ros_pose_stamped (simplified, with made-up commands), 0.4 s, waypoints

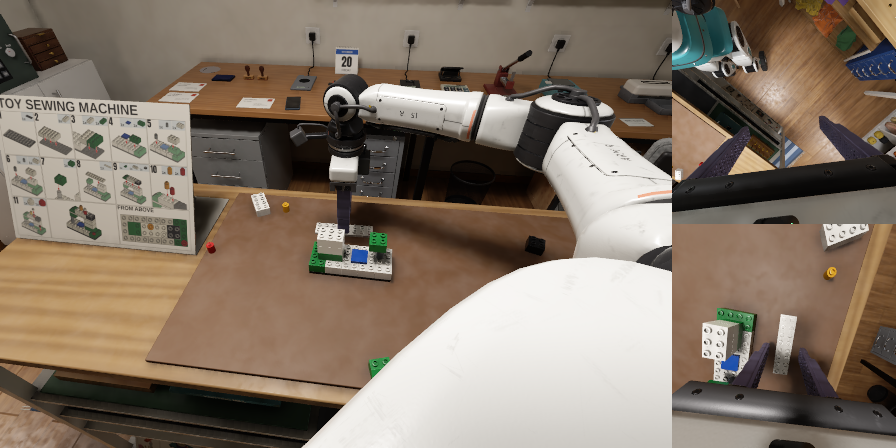R 495 -420 911, 0 0 -100, 67 -75 0, 54. L 332 376 1275, 0 0 -100, 0 100 0, 128. Base. Head -43 43. Camera 131 -56 1372, 54 -50 -68, -68 -73 0
right_pose: {position: {x: 0.4947, y: -0.4195, z: 0.9110}, orientation: {x: 0.934, y: 0.357, z: -0.002, w: 0.001}}
right_gripper: {position: 0.0544}
left_pose: {position: {x: 0.3319, y: 0.3763, z: 1.2746}, orientation: {x: 0.000, y: 1.000, z: 0.000, w: 0.000}}
left_gripper: {position: 0.1280}
base: {forward: 0.0000, left: 0.0000, turn_left: 0.000}
head: {pan: -0.748, tilt: 0.752}

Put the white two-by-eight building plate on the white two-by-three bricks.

right_pose: {position: {x: 0.4949, y: -0.4193, z: 0.8841}, orientation: {x: 0.934, y: 0.357, z: 0.002, w: 0.002}}
right_gripper: {position: 0.0474}
left_pose: {position: {x: 0.3321, y: 0.3762, z: 1.2746}, orientation: {x: 0.000, y: 1.000, z: 0.000, w: 0.000}}
